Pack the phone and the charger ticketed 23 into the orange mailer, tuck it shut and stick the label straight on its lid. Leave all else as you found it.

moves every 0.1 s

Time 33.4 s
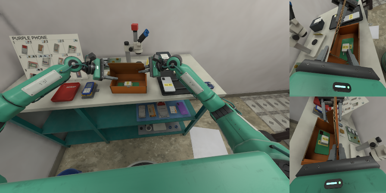C547 R491588388415542531493432573009e601609320 L457587382579548539508554416061e356578288

hold
L497496497
L491494493
L480489486
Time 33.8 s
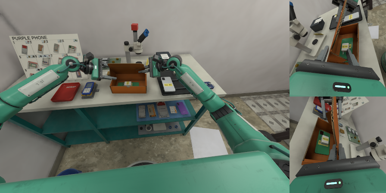C547 R491588388415542531493432573008e601609320 L454585380579548539508554416060e355577287

L470484479
L468477483494500501500
L474470495485499501500
L485464509476498502500
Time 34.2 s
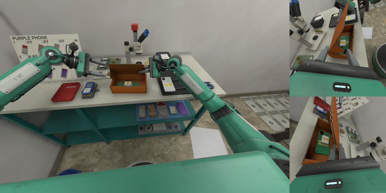C547 R491588388415542531493432573008e602610320 L442575376578554533509542410060e350572281

L496463518471498503500
L513470519473498505500e532467549
L533482513479498507500
L546493506486499509500
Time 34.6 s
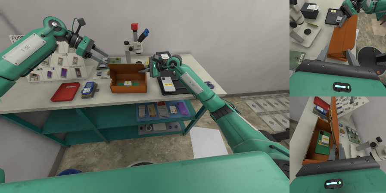C547 R491588388415542531493432573008e601609320 L450564382572568513510509401060e361560298

L551499503490499509500
L551501502491499509500
L551501502491500509500
L548501500492500508500
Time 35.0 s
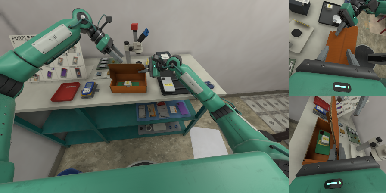C547 R491588388415542531493432573008e601609320 L471565383563578503510496401060e377552312

L541502498493500507500
L528504492494500504500
L514507486495500502500
L503511484496500500500
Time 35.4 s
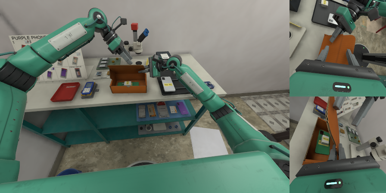C547 R491588387415542531493432573008e601609320 L481567380558581497511488401059e386550318

L501514485497500499500
L501518488497500499500
L501520491496500500500e496509498
L500521496496500500500
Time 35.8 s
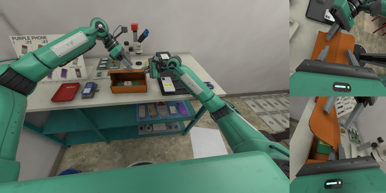C547 R491590387415543530491432572008e601610320 L482574377559581493511484402060e384554317

L500523500497501500500
L499524504497501500500
L498521509497500500500
L498517512497500500500
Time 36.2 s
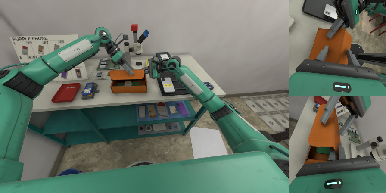C547 R491590388415543531492432573008e601610319 L481583379560579488510477403063e385559318

L498515512497500500500
L498512509
hold
hold
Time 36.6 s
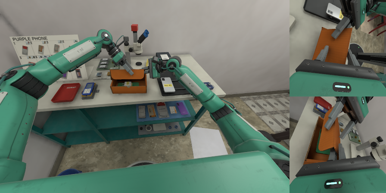C547 R491590388415543531492432573008e601610320 L481585382560579486510475404062e388560320

L499504500
hold
R500497498500500501540
R500497498500500501540
R500497499500500501540
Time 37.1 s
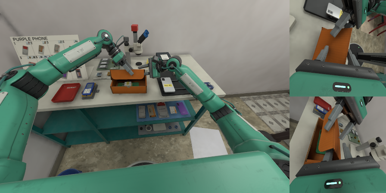C547 R491589387415542531493432573032e601610320 L481585382560579486510475404062e388560320

R500501500500500500532
hold
hold
R501503496
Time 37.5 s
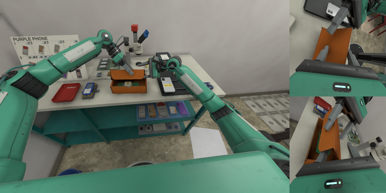C547 R491589388415542531493432573065e601610320 L481585382560579486510475404062e388560320

R502507490
R507507486
R515501484
R525493485 L499504499501502500500
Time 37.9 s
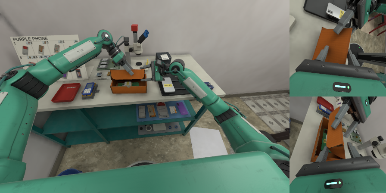C547 R494591383415542531493431572064e606611316 L481585382560579486510475404062e388560320

R533486485 L499506497504507501500
R530485490 L499508495508508501500
R517488498500500498500 L499511494511505501500
R507491505500501496500 L498513493514502500500
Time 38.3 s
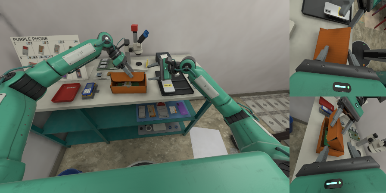C547 R505586379416544532492432573064e615608312 L481588381558581492502488401062e386561319

R505488510500501494500 L498515494516500500500
R508486514500502493500 L498515495516500501500
R511482519500503491500 L498514496514500501500
R514482522500503491500 L499513497513500501500
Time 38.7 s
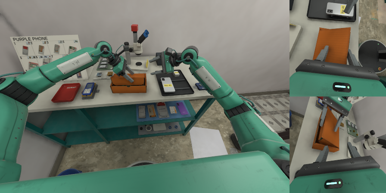C547 R510580386422552534487433573064e614601317 L481593379558581510502511401062e379564314

R517483524500503491500 L499512498512500501500
R519487525501503492500 L499509498507500501500
R520490526502503494500 L499505497500501500500
R522494526502504496500 L499504496493500500500
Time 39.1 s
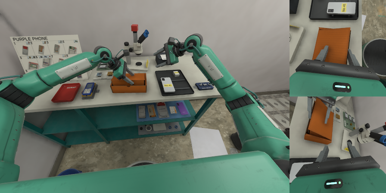C547 R518575397429559538483434573064e613592322 L481595378558580516502519402063e376565312

R522498526502504497500 L499506494488500500500
R523500526503503499500 L499507493486500500500
R523502525503503500500 L499509494486500500500
R523503525503503500500 L499510496487500500506
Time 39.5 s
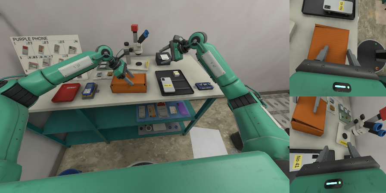C547 R528575408432559543486431571064e615590322 L481597377558581504502503400063e378566313

R522504525503503500500 L500510497490501500500
R522504526502503500500 L500508499493500500500
R523503525502504500500 L500504499497500500500
R523502525503504500500 L498500499
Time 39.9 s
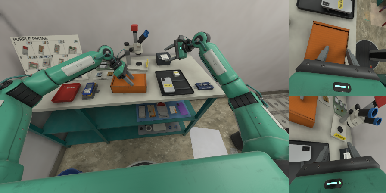C547 R538577419434557548489429569064e615590322 L481599377558581498502496400060e380567315

R523504526503503500500 L495493499
R522504526503503500500 L488483501500500500500
R522502524503503500500 L478474504502500498500
R522502523503503500500 L468472508504500496500
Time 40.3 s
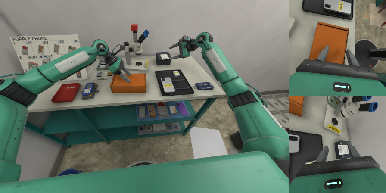C547 R547579429436555553492426567064e614589323 L475592378559581499502497400060e378565313

R521503524503503500500 L459478512505501494500
R517506525503503500500 L455483515506501492500e480501484
R512510524502503500500 L454485516507501492500
R505514521502502500500 L454484516507500492500
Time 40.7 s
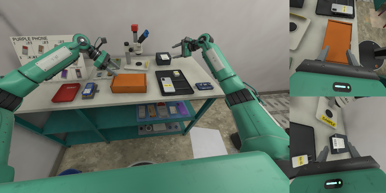C547 R554582439437554557494424565064e611588325 L459585383566575504501504400060e369565306

R499516518 L455484516507500492500
R494516514501501500500 L456484515507500493500
R491514511 L459485514506500494500
R491512507 L467487511505500494500
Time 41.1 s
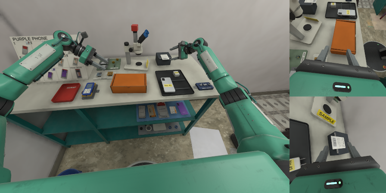C547 R552589446438553558495423564064e606589328 L440579390574567510502514401060e364567301

R494508504 L477491508504500496500
R497504502 L487495504502500498500
hold
hold
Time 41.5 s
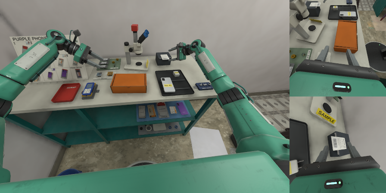C547 R551592447438553558495423564064e604590328 L434576393577563513502517401060e363567299

hold
hold
R498503501500499500492
R495508504499498501500
R492510508
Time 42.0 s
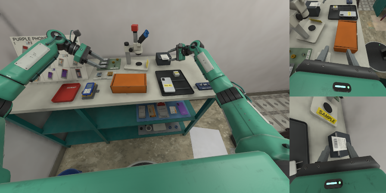C547 R550594449437553557494424564056e603590329 L434576393576563513502517401060e363567300

R490510509500499500500
R490508508
R492506505
R496502502
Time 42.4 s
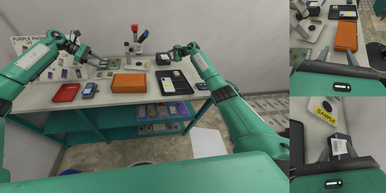C547 R546598452437553557494424564056e598590332 L434577393577563513502517401060e363567299

R499500500
hold
L500499499
R500499499500500500460
R500499499500500500460
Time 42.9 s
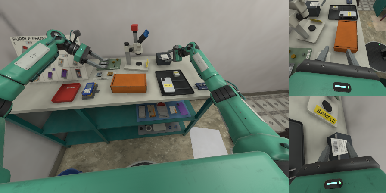C547 R546598452437553557494424564045e597589332 L434576393577563513502517401060e363567299

R500499499500500500460
R500498499501500501464
hold
R500500499500500500500
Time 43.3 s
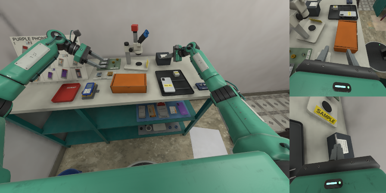C547 R546597452436552557494423564000e597590332 L434577393576563513502517401060e363567300

R500499498
R500493495
R501486489e504501498
R503477478
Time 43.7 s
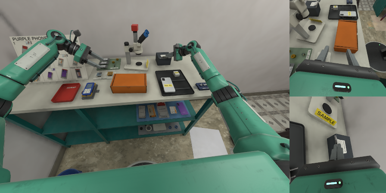C547 R546594450437553557494424564000e599590331 L434577393577563512502517401060e363567299

R504474469
R503473463
R498476461
R486481460500500500500
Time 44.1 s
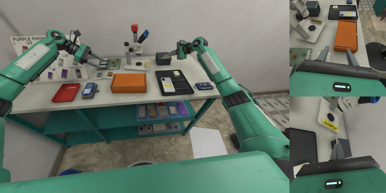C547 R546584435437552557494423564000e610591325 L434576393577563513502517401060e363567300

R473487461500501500500
R462494464
R457498467500501500500e494510500
R455501469499502500500
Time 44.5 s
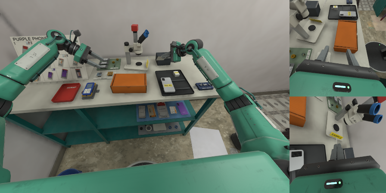C547 R532582422438553558495423564000e613594322 L434576393577563513502517401060e363567300

R455501469
R455500469500501501500
R454501468500501501500
R455501469500502500500
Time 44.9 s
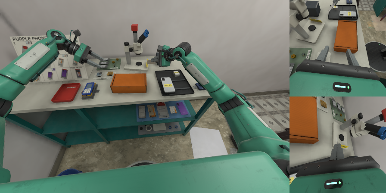C547 R510583408439553560497424565000e607597324 L434576393577563513502517401060e363567300

R454501469
R455501469500501500500e472510509
R456501469500501500500e470511508
R459502469500502500500
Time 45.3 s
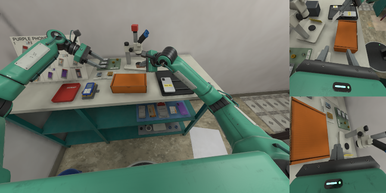C547 R494584398441553561498424565000e597601327 L434576393577563513502517401060e363567300

R463502470
R468502471
R472502473
R478502477
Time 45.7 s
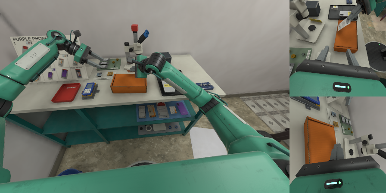C547 R478585385442553561499424565000e587604330 L434577393577563513502517401060e363567300

R485502484500501500500
R493500491
hold
hold
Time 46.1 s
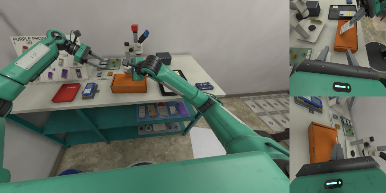C547 R475586382442553562499424565000e583605330 L434577393577563513502517401060e363567300

hold
R501499499
hold
R502499499
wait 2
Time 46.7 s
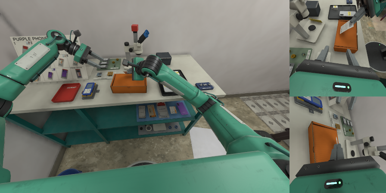C547 R475586382442553562499424565000e583605330 L434577393577563513502517401060e363567300

hold
R500506500 L509501501
R499512501501499501500 L519503503
R500514499 L532507507
R502514496 L541509509501501500500
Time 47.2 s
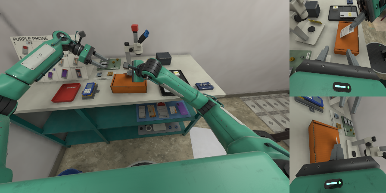C547 R475590382441552562499423564000e584607328 L441578395577563512502517401060e366568303

R501514492 L548510510
R501515490 L550511511
R501514491 L550513510
R501513493 L547516509e526503519
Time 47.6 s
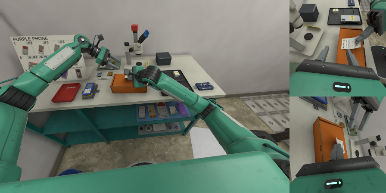C547 R475596379441552562499423564000e586611325 L461584400577563512501517402060e377571311

R500511495 L538520506e522506515
R500507496 L528525503
R500503497 L519525500
R500501498 L512521499
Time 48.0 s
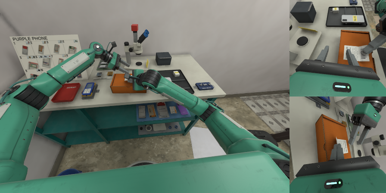C547 R475600377441552562499423564000e586613324 L473593401577563512501517402060e383574315

L507515498
L502511498
L500508498
hold
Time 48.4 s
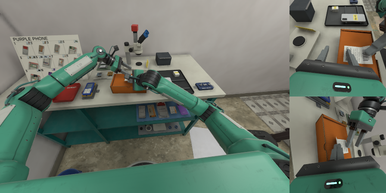C547 R475600378441552562499423564000e586614324 L475597402577562512501518402059e384576315

hold
hold
R500499499500500500516
hold
